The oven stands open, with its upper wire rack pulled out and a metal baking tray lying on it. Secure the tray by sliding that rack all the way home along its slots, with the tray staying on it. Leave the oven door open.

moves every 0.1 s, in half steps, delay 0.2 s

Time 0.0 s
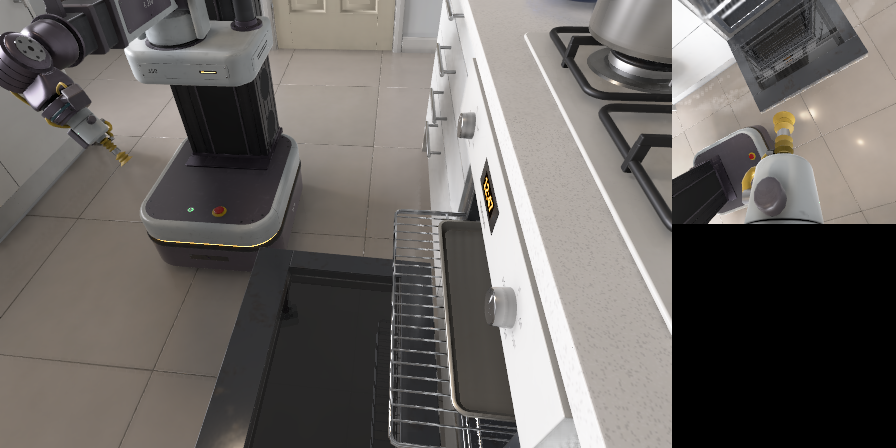C546 R410599392557580483461507408040e384563426

hold
R514508496
R535520488
R563534478501498499500
R582542472
R593548468503498500500
R596550468503498500500
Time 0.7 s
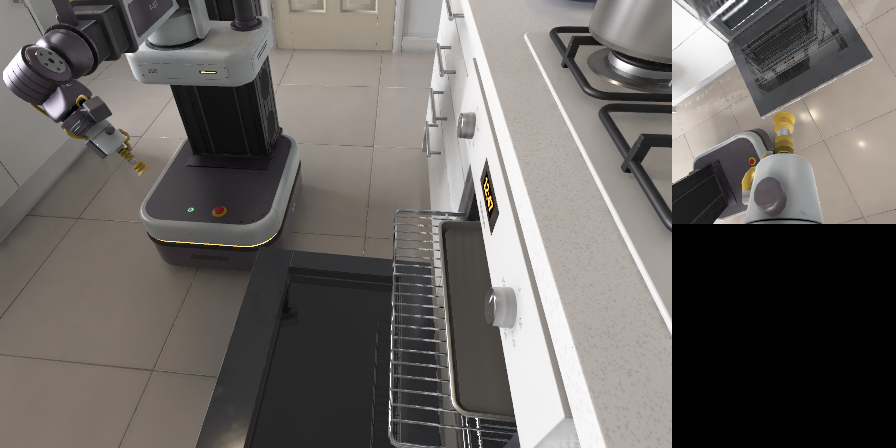C546 R419604390557580483462508408040e389566423

R596550468
R595548470503498497500
R595550470
R596548468
R596548468501498499500
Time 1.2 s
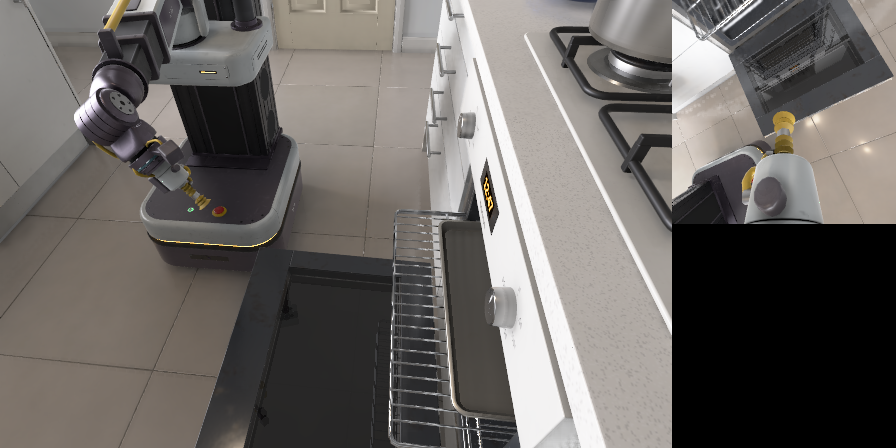C546 R443617382558580486464511407040e409576414

R596548465
R596550465503498497500
R596548468
R596550468503498500500
R595550470503498500500
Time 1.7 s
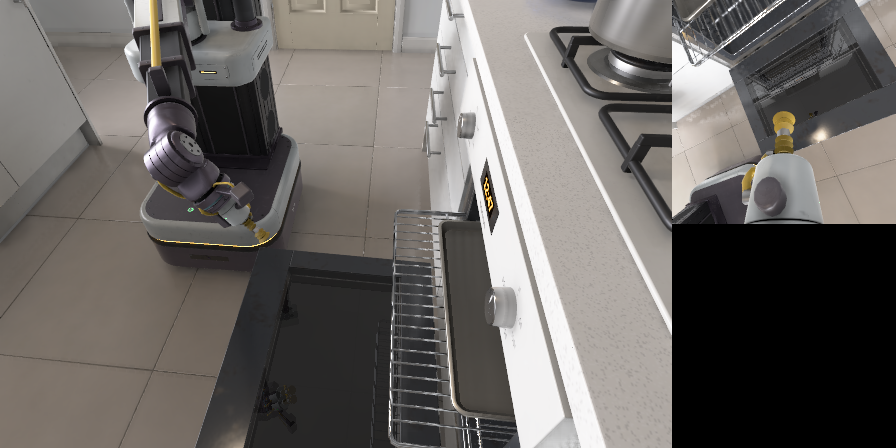C546 R468629374560580488465513407040e430587404

R596550468
R595550470503498497500
R593550468
R593554468501498499500
R589550473501498499500
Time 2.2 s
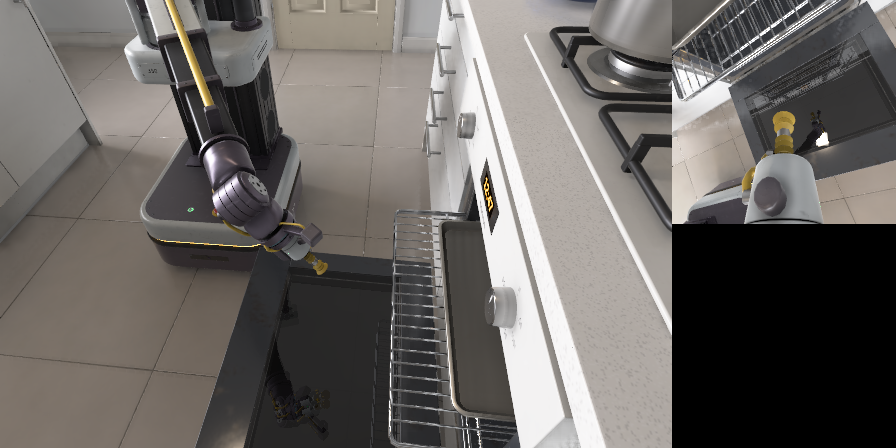C546 R492642366560579491467515407040e451598394

R577546478
R557540484501500499500
R541532491
R524518495
R510508498
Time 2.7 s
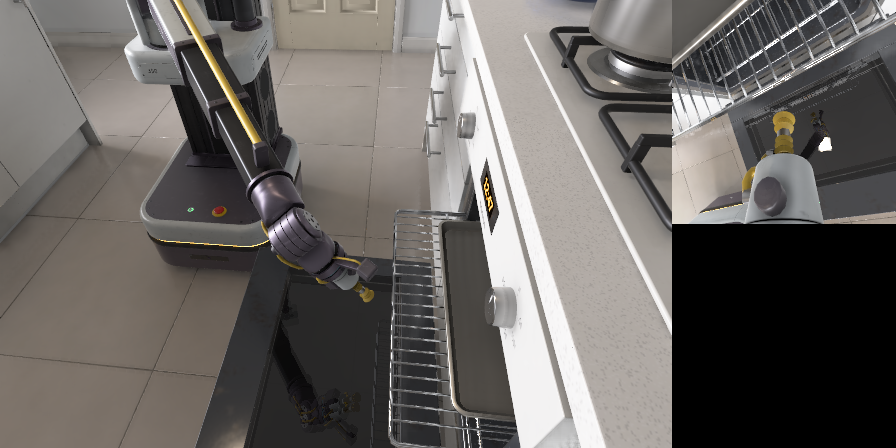C546 R511654360561579493468516407040e469610386

hold
hold
R500500500
R511500499500498497500
R524502497501500496500
R531502496500500494500
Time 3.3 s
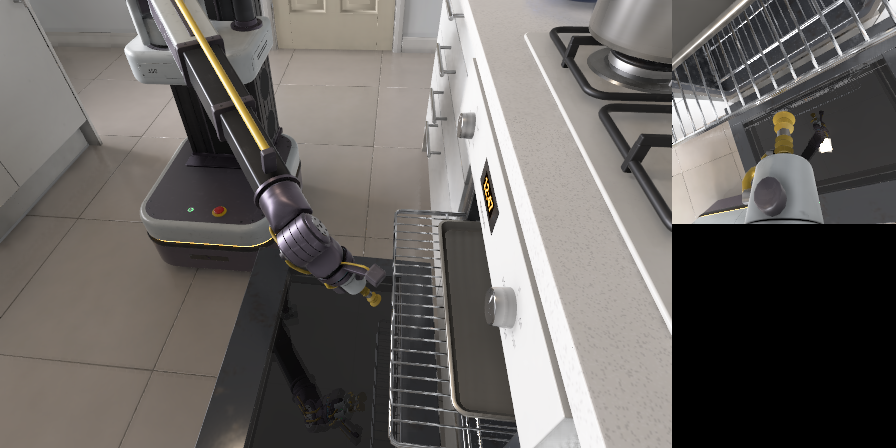C546 R513656360561579493468516407040e472612385

R535500497500500494500
R549500496498500490500
R568500494499500486500
R586500489499500483500
R598500486498500482500
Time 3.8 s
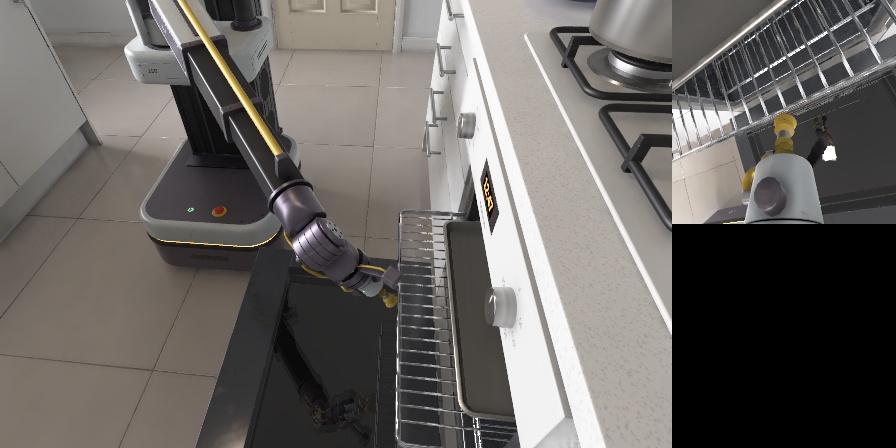C546 R523656359566575492469518407040e478614384

R606500488496500480500
R604500489496500480500
R593500490499500483500
R579498490499500486500
R561498493498500487500
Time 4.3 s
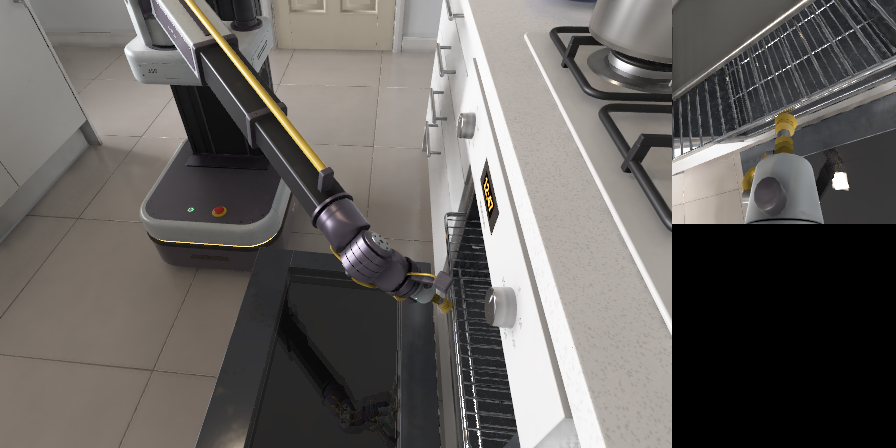C546 R548656356577563491472521406040e495619381

R545498495498500490500
R532500497498500493500
R527500497500500494500
R521500498
R518500498500500497500
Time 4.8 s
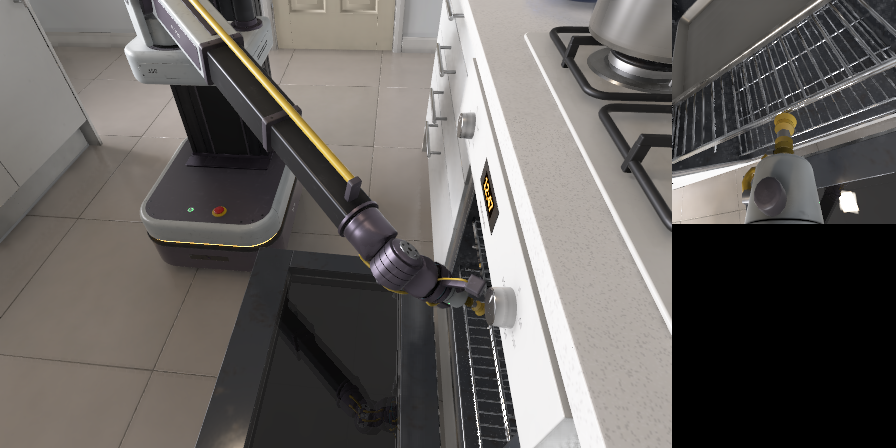C546 R561656354582556491474522406040e506622379

hold
hold
R487496499500500503500
R463492505502500507500
R427486509502500515500
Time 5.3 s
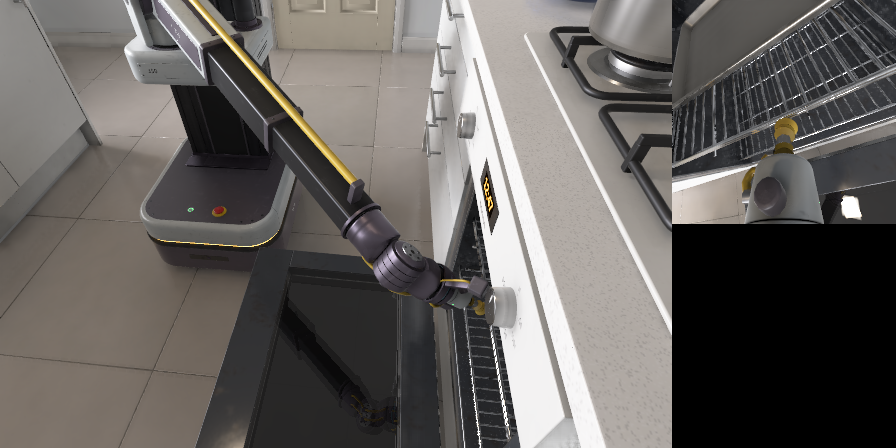C546 R562656354583554490474523406040e507624378

R399482511503500524500
R384474512503500527500
R386470513504500528500
R387466511504500528500
R393462511503500527500
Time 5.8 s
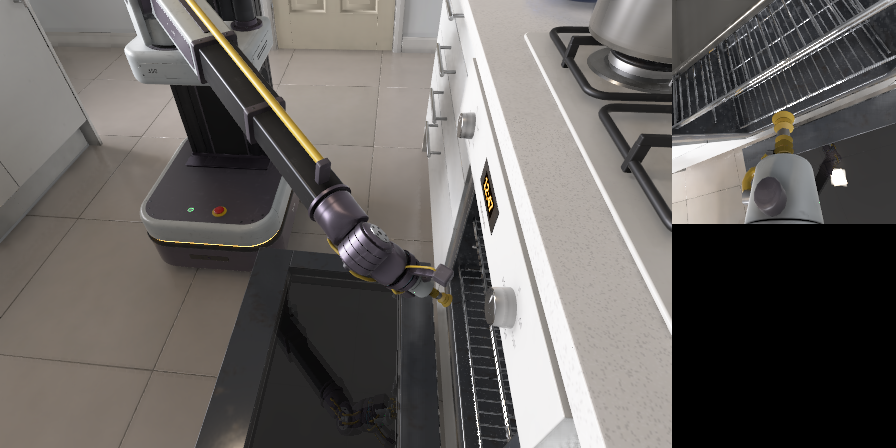C546 R541651357574567492471520406040e494615381

R413468510501500523500
R438474509502500518500
R469486504
R489494501502500504500
hold
